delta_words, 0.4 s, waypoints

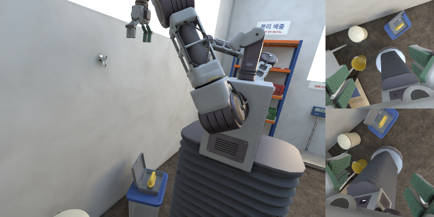R 266 44 1194, -15 95 -28, 97 20 16, 112. L -129 -96 902, 0 100 0, 53 0 85, 112. Camera 1269, 3 27 96, 99 -11 0

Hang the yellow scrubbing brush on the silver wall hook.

R right 8 down 97 away 16 tipnear 11 cw 23 tipright 2 L near 1 tipaway 0
